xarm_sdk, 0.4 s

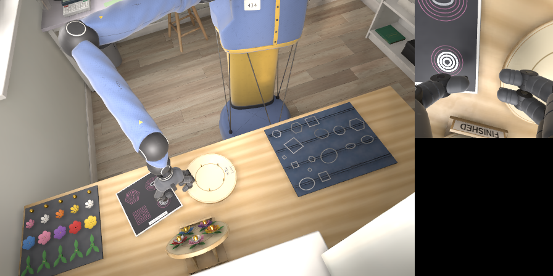R 789 -457 830, -1 0 -100, -48 88 0, 40, tips 0 -32 158, 15 30 160, -15 31 160. Base. Camera 1193 -225 1848, -53 -7 -84, 7 99 -13
arm.set_servo_cartesian([788.7, -456.7, 829.8, 179.8, -0.3, -151.1])
arm.set_gripper_position(223)
arm.move_thumb(0.0, -32.1, 158.4)
arm.move_index(15.2, 30.2, 159.6)
arm.move_middle(-15.2, 30.6, 159.9)
base.move(0.0, 0.0, 0.0)

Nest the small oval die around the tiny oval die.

arm.set_servo_cartesian([769.6, -356.6, 833.7, 179.3, -0.4, -150.6])
arm.set_gripper_position(225)
arm.move_thumb(0.0, -31.8, 158.5)
arm.move_index(15.2, 29.7, 159.5)
arm.move_middle(-15.2, 30.8, 159.9)
